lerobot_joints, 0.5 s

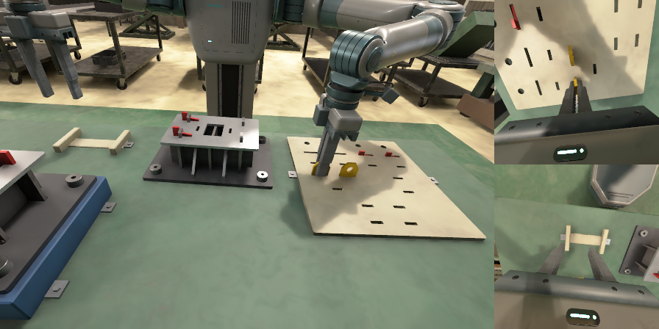R joints 108 66 -102 117 -81 91 -127, 509 -378 134, 0 0 -100, 4 100 0, 60. L joints 88 44 -95 100 87 -84 -34, 619 253 18, 0 0 -100, 100 -1 0, 6. Torso joints 641. Camera 1072 51 358, -80 4 -60, 1 100 6
{"right_j1.pos": 108.0, "right_j2.pos": 66.0, "right_j3.pos": -101.7, "right_j4.pos": 117.2, "right_j5.pos": -81.3, "right_j6.pos": 90.9, "right_j7.pos": -127.0, "right_grip.pos": 47, "left_j1.pos": 88.1, "left_j2.pos": 43.9, "left_j3.pos": -94.7, "left_j4.pos": 99.9, "left_j5.pos": 87.3, "left_j6.pos": -84.2, "left_j7.pos": -34.1, "left_grip.pos": 4, "t1.pos": 640.9}

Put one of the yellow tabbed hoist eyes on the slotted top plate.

{"right_j1.pos": 107.9, "right_j2.pos": 66.0, "right_j3.pos": -101.7, "right_j4.pos": 117.2, "right_j5.pos": -81.4, "right_j6.pos": 90.8, "right_j7.pos": -127.0, "right_grip.pos": 47, "left_j1.pos": 95.7, "left_j2.pos": 41.6, "left_j3.pos": -92.4, "left_j4.pos": 101.3, "left_j5.pos": 94.7, "left_j6.pos": -90.1, "left_j7.pos": -22.1, "left_grip.pos": 0, "t1.pos": 641.8}
